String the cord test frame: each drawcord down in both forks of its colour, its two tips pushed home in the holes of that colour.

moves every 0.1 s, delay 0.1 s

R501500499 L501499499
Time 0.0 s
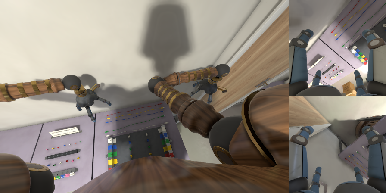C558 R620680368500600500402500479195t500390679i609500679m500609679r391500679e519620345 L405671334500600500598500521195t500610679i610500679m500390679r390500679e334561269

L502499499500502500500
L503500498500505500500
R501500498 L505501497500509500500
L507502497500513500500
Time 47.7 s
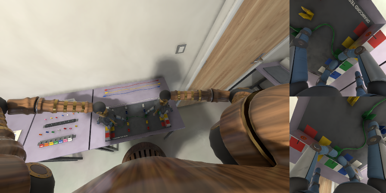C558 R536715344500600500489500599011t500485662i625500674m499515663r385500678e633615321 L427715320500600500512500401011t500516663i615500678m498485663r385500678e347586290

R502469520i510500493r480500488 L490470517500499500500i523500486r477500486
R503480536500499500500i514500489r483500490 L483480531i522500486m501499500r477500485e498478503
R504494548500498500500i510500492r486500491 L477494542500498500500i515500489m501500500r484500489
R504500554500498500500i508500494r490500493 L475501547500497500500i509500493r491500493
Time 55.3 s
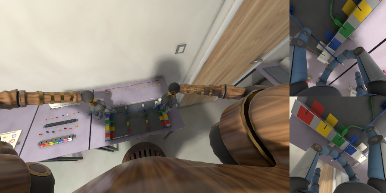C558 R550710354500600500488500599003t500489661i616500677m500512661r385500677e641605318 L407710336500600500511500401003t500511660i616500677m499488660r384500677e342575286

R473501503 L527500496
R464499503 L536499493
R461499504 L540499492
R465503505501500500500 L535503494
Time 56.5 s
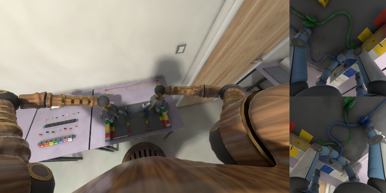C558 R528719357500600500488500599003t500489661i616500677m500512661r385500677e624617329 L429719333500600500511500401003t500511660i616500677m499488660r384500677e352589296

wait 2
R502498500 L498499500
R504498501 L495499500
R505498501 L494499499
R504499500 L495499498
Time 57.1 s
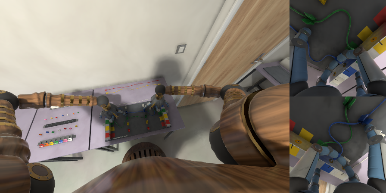C558 R529718358500600500488500599003t500489661i616500677m500512661r385500677e624617329 L427719334500600500511500401003t500511660i616500677m499488660r384500677e352588296

R503499499 L497499498
hold
hold
hold
R504500499 L496500500
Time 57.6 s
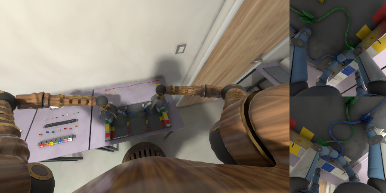C558 R530718358500600500488500599003t500489661i616500677m500512661r385500677e625617328 L426719333500600500511500401003t500511660i616500677m500488660r384500677e351588295

R507500498 L493500500501499500500
R509499499 L492499500501495500500
R509499500 L492500499500492500500
R508500502 L491500499500489500500
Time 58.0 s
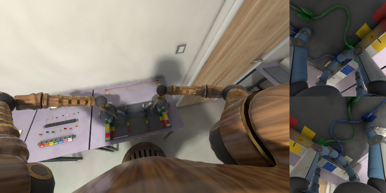C558 R532718358500600500488500599003t500489661i616500677m502512662r385500677e627616327 L425719334500600500514500401003t500511660i616500677m500488660r384500677e350588294

R509500503 L490500499500488500500
R509500503 L492500499500492500500
R510500503m494471472 L492500499
Lm496527474r501500500
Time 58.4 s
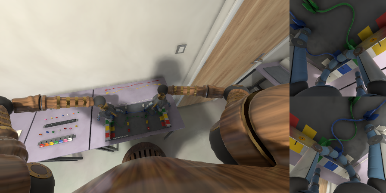C558 R533718358499600500488500599003t500489661i616500677m505511661r385500677e628616327 L423719334501600500528500404003t500511660i616500677m503488660r384500677e348589291

Rm494471472 L494500499500501501500
R505500502 L495500500500505501500
R504500502 L497500500500509500500
R502500501 L498500501500511500500e502496505
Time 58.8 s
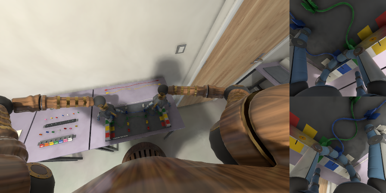C558 R534718358500600500488500599003t500489661i616500677m507511661r385500677e628616327 L423719333500600500524500403003t500511660i616500677m503488660r385500677e349588292

R501500501 L499500502500511500500
L499500502501507500500
hold
L498500501500501500500
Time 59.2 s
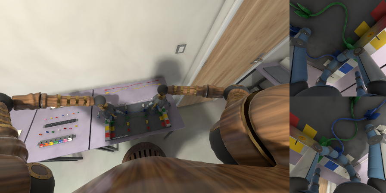C558 R533718358500600500488500599003t500489661i616500677m506511661r385500677e627616327 L423719334500600500512500401004t500512661i616500677m501488661r385500677e349587294

hold
hold
Rt500510492m497484487 Lt501482484m497527474
Rt500501500m500499500
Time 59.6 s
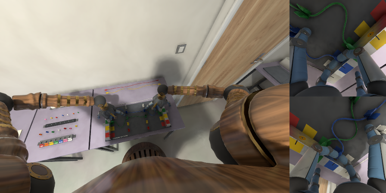C558 R533718358500600500488500599003t500489661i616500677m506511661r385500677e627616327 L423719334500600500512500401004t500512661i616500677m501488661r385500677e349587294

Rt500499500m500501500
Rt500499500m500501500
Rt500498499m499501499
R500500499m499502499
